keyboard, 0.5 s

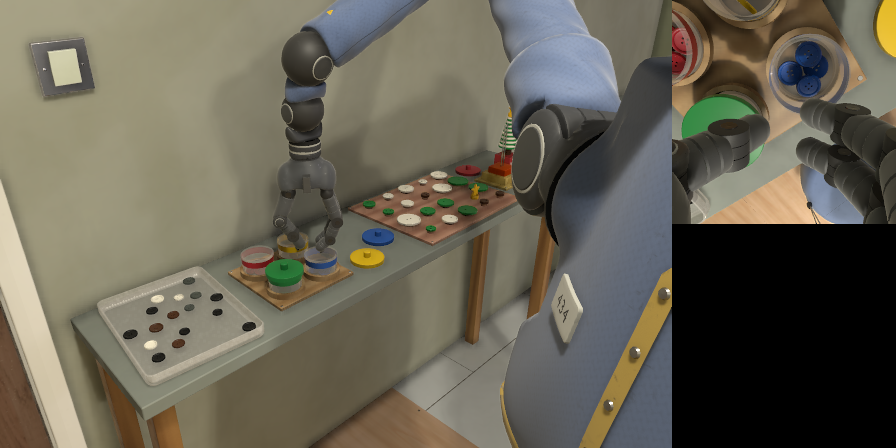R -68 506 969, 0 100 1, 100 0 6, 19, tips 0 -22 176, 15 20 178, -15 20 178. Base. Camera 612, -1 44 90, 100 3 0

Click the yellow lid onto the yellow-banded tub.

> d89 f13 w63 e6 x1
